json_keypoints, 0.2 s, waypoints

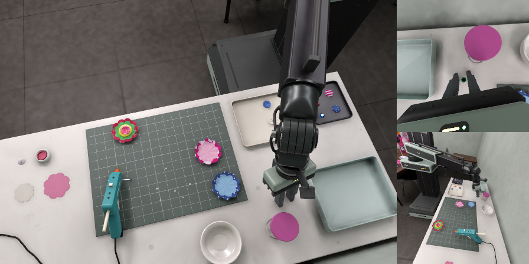R 360 785 869, -7 35 -93, 98 21 0, 23. Camera 614 841 1619, -10 -36 -93, -97 23 1
{"arm": {"points": [368.8, 742.7, 980.8, 339.3, 780.3, 868.7, 380.8, 789.0, 868.8]}}

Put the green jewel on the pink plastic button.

{"arm": {"points": [368.3, 744.6, 980.0, 339.2, 779.3, 866.8, 380.7, 788.5, 866.9]}}
